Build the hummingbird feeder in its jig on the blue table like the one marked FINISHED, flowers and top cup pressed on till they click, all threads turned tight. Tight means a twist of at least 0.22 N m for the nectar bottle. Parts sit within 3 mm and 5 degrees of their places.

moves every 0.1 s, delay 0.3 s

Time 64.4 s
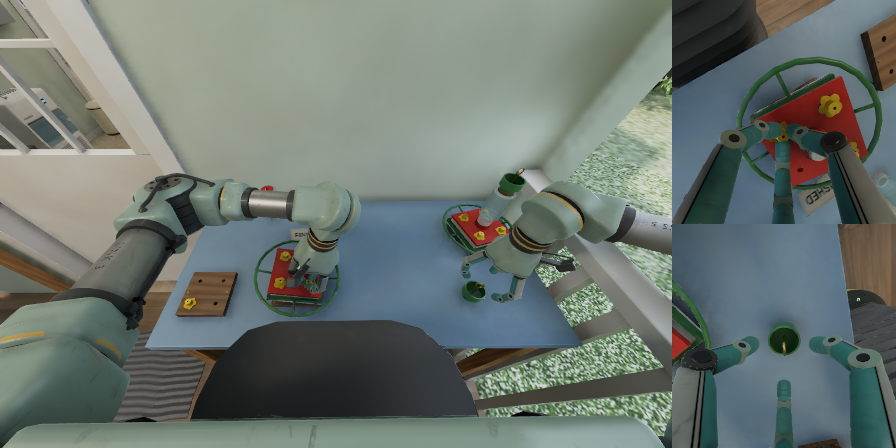C549 R592629317500600500423500437065t500460647i535520647m465520647e641556268 L485629316473596493404473498008t500511647i512495646m490492645e431573323

L503501498500500508500e523486504
L501501499500500507500
L501501499501500505500t500495498i491503496m508504496
Lt500499500i500501500m501500500
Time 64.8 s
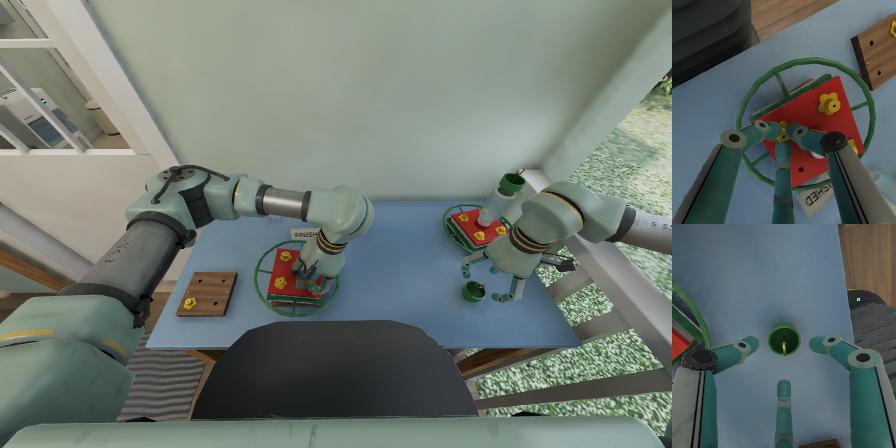C549 R592629317500600500423500437065t500460647i535520647m465520647e641556268 L486629316464593494407463498008t500511648i512496646m490493645e438568325

Lt500502500i501499500m499499500
Lt500503500i502499500m498499500
Lt500504499i503498499m497498499
Lt500509499i506496500m493496500
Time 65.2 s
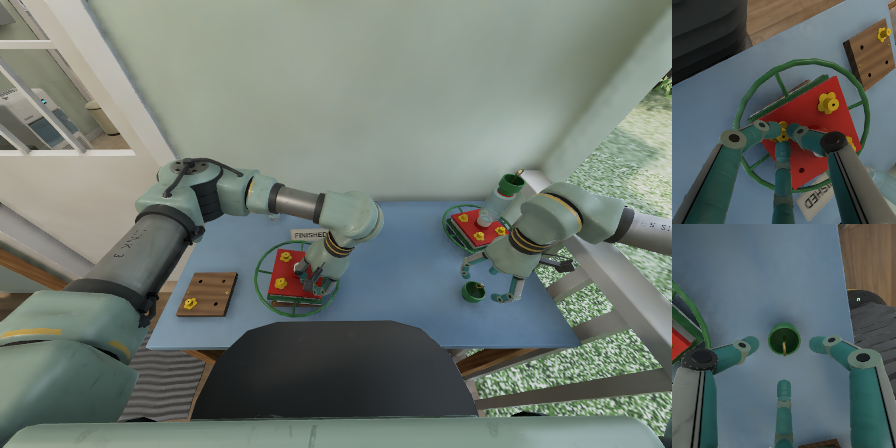C549 R592629317500600500423500437065t500460647i535520647m465520647e640556268 L486630316458591494409458498010t500512648i513495646m489492646e441567326

Lt500507499i505495500m492496501
Lm495498501
Li500498501m499501501
hold
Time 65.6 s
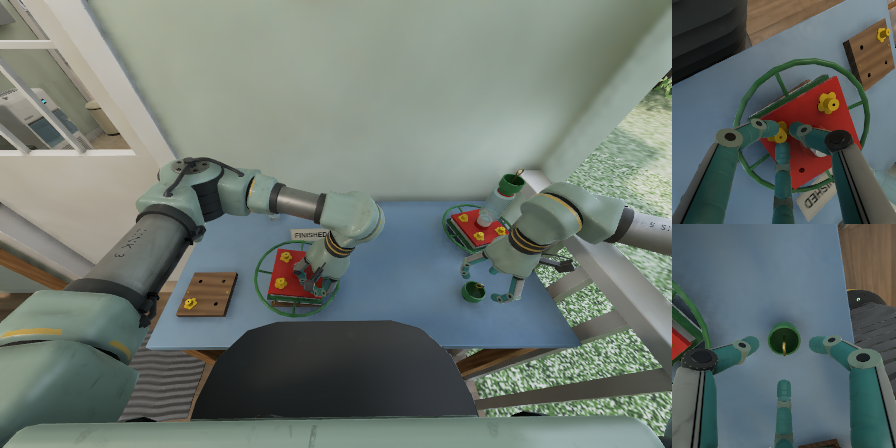C549 R592629317500600500423500437065t500460647i535520647m465520647e640556268 L486630316458591494409458498021t500519647i517492646m485490645e442567326

L499494499500500499500t500505500i504497500m496498500
L501485499500501497500
L499477501501501493500
L496473506502501489500t500502500
L489477512503501487500
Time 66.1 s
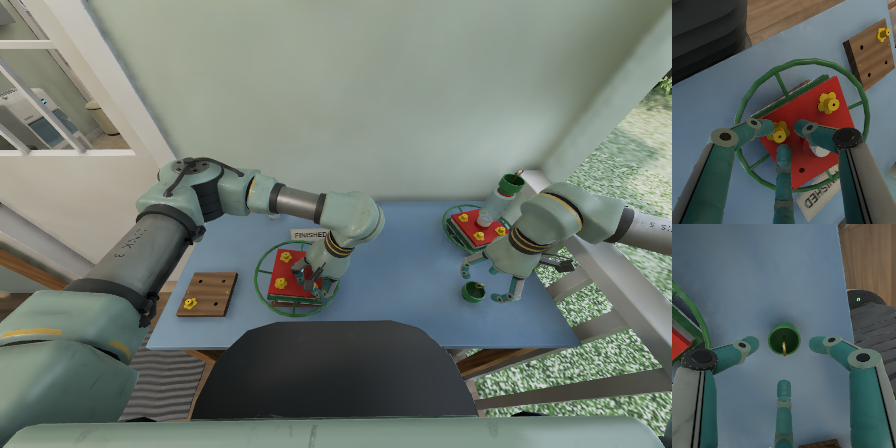C549 R592629317500600500423500437065t500460647i535520647m465520647e640556268 L486630316459591494409459498031t500524647i520488647m480488646e441566326

L483486518503501485500
L479494520503501486500m499500500
L478500520503500488500
L482501516502500492500
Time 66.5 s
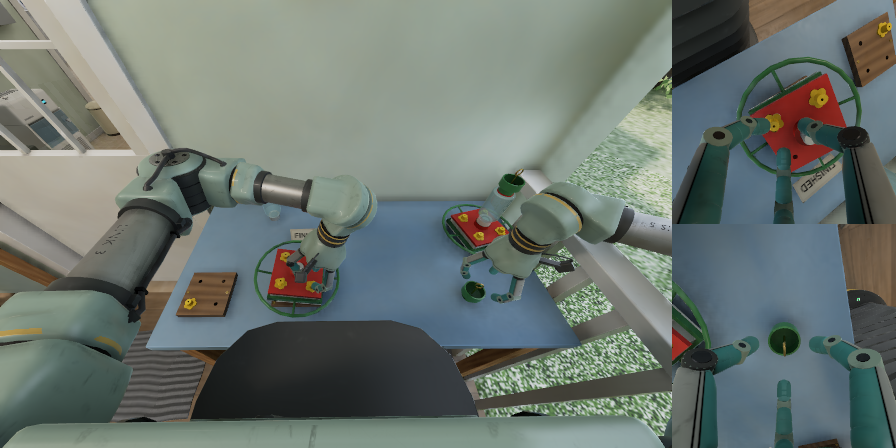C549 R592629317500600500423500437065t500460647i535520647m465520647e640556268 L485622319470595497405470498037t500527647i523487646m477486646e431563325

hold
hold
hold
L499499499
